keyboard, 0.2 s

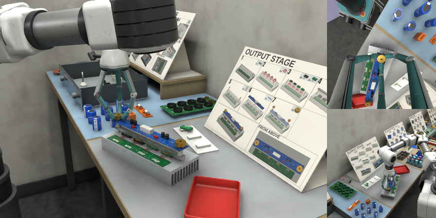R -134 366 889, 1 100 0, 86 -1 52, 21, tips 0 -17 199, 14 9 199, -14 8 199. Base. Camera 1246, 0 36 93, 100 0 0

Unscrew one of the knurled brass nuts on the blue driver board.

> q26 x15
